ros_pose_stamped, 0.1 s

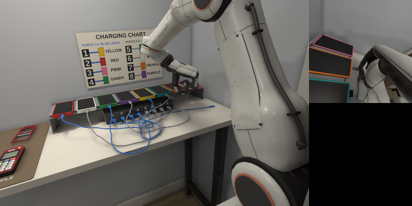R 619 -177 71, 8 -13 -99, -29 -95 10, 0, tips 20 57 155, 27 74 157, 9 62 98, -14 58 87, -30 57 79. Base. Camera -71 268 343, 87 -34 -36, -39 -92 -7
pose: {position: {x: 0.6191, y: -0.1767, z: 0.0714}, orientation: {x: 0.986, y: -0.146, z: 0.052, w: 0.059}}
gripper: {position: 0.0000}
thumb: {thumb_x: 0.0196, thumb_y: 0.0573, thumb_z: 0.1551}
index: {index_x: 0.0270, index_y: 0.0737, index_z: 0.1574}
middle: {middle_x: 0.0089, middle_y: 0.0620, middle_z: 0.0978}
ring: {ring_x: -0.0143, ring_y: 0.0582, ring_z: 0.0871}
little: {little_x: -0.0301, little_y: 0.0565, little_z: 0.0789}
base: {forward: 0.0000, left: 0.0000, turn_left: 0.000}

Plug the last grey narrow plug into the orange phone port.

pose: {position: {x: 0.6210, y: -0.1769, z: 0.0725}, orientation: {x: 0.986, y: -0.146, z: 0.053, w: 0.060}}
thumb: {thumb_x: 0.0250, thumb_y: 0.0620, thumb_z: 0.1527}
index: {index_x: 0.0277, index_y: 0.0692, index_z: 0.1548}
middle: {middle_x: 0.0089, middle_y: 0.0620, middle_z: 0.0994}
ring: {ring_x: -0.0143, ring_y: 0.0582, ring_z: 0.0884}
little: {little_x: -0.0302, little_y: 0.0566, little_z: 0.0792}
base: {forward: 0.0001, left: 0.0000, turn_left: 0.000}
